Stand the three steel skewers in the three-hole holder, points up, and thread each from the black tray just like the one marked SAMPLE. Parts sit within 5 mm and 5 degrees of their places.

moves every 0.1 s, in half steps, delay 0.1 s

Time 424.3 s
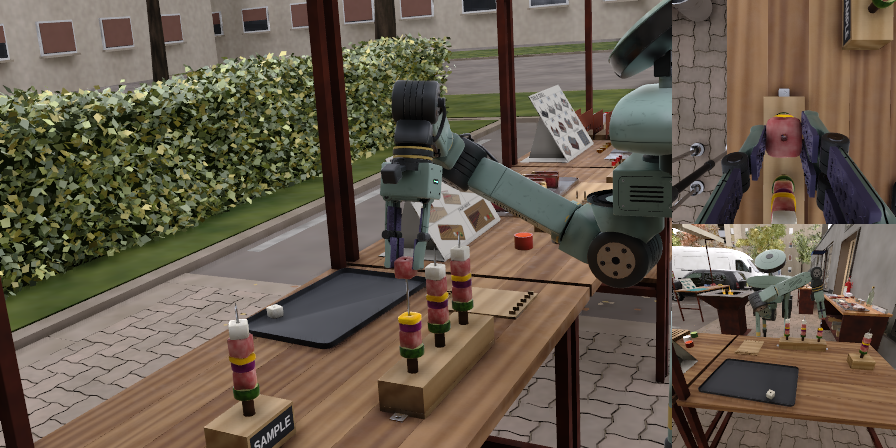C514 R519594554485596475414500550029e553573648

R500570500
R500554500
R500538500500500500515
R500518500
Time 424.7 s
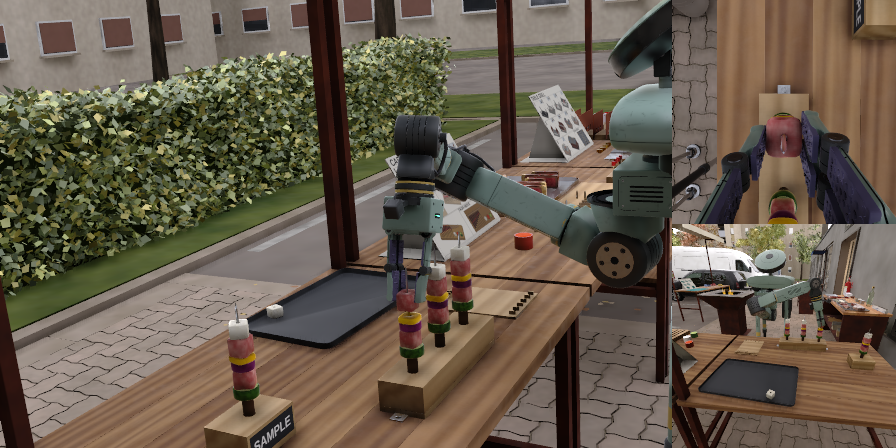C514 R519606554485596474414500550029e552578651

hold
R500500500
hold
hold
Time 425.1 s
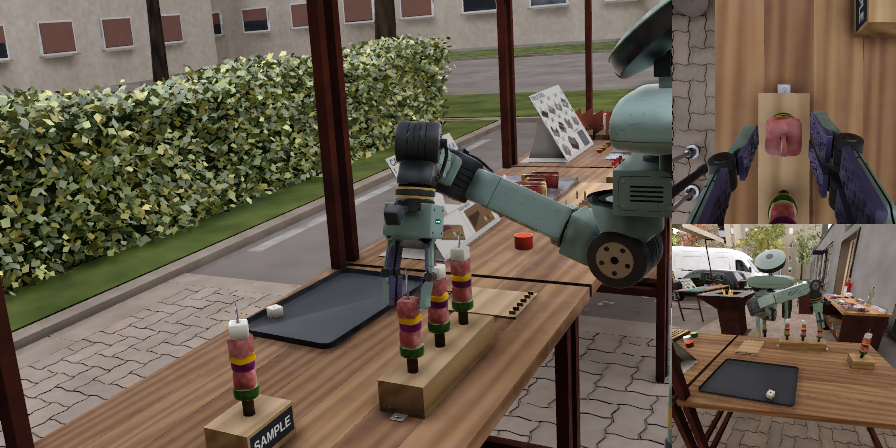C514 R519606554485596474414500550044e552579652

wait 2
R500470500
R500440502
R497408506
R490398517500502500496e511460479
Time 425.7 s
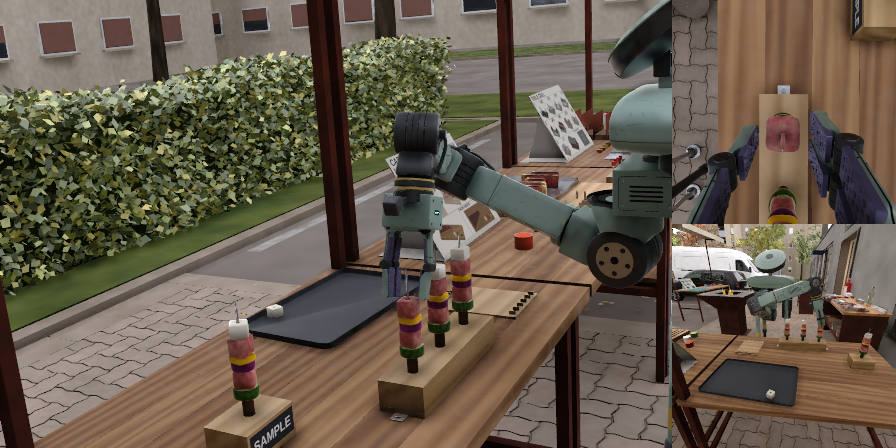C514 R519599555485596474414500550044e553574649

R474420545500504500500e514476500
R456454575500508500500e517496522
R443484597500510500500e519512541
R438502603500510500500
